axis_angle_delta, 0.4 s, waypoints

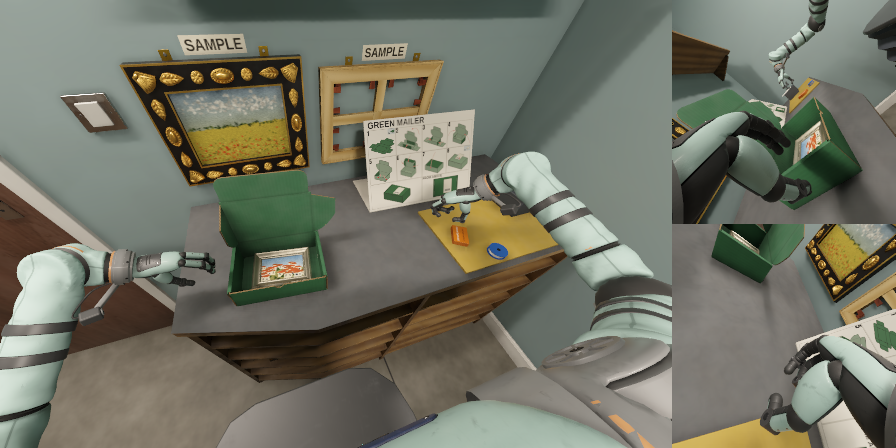R 424 -464 114, -5 0 -100, 70 71 -4, 17, tips 14 19 90, 14 60 92, 5 37 62. L 436 175 114, 5 -44 -90, -9 89 -44, 44, tips 13 -11 105, 18 -67 105, 4 -68 105. Base. Head -18 44. Camera 107 -26 567, 64 -22 -74, -31 -95 2

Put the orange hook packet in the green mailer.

right position: -0.4 -9.0 -0.9; rotation: 0.07 -0.20 0.98 11.9; gripper: 1.7; thumb: 0.0 0.0 0.0; index: 0.0 0.0 0.0; middle: 0.0 0.0 -0.1
left position: 0.0 -0.1 0.0; gripper: 4.4; thumb: 0.0 0.0 0.0; index: 0.0 0.0 0.0; middle: 0.0 0.0 0.0
base: 0.0 0.0 0.0
